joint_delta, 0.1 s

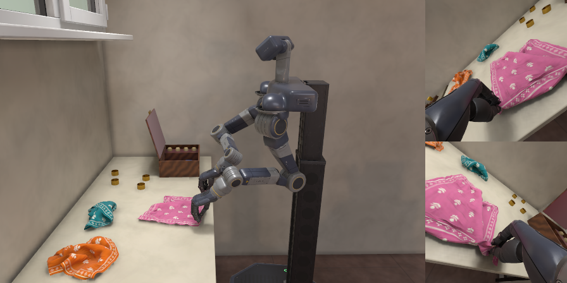R joints 3 52 -106 99 11 -98 110, 368 42 836, 9 -1 -100, 99 -12 9, 0, tips 15 43 125, 22 52 126, 6 51 126, -13 47 122, -28 49 109. L joints 40 -24 -11 121 18 -60 -33, 363 269 837, 12 0 -99, -99 -5 -12, 0, tips 14 -46 123, 21 -52 126, 4 -47 125, -12 -47 122, -28 -49 109. Torso joints 614. Base. Camera 164 1476 1542, 11 -95 -29, -99 -12 0

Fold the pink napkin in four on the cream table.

R508490494518500499499500t506540476i496474487m499487493r500500500l500501500 L499497500503494497502500t506465479i497525487m501509494r500499500l500500500 B500500500
